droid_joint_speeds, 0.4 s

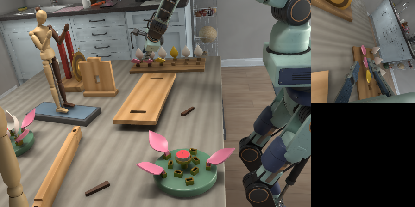R joints -18 53 -39 102 -85 10 68, 632 -279 122, 42 -64 -64, 6 -68 73, 30. Torso joints 374. Base. Camera 297 1102 564, 20 -87 -46, -98 -17 -10

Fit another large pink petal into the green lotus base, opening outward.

[0.04, 0.11, -0.04, -0.04, -0.39, -0.06, 0.43, 0.78, 0.002, 0.000, 0.000, 0.000]
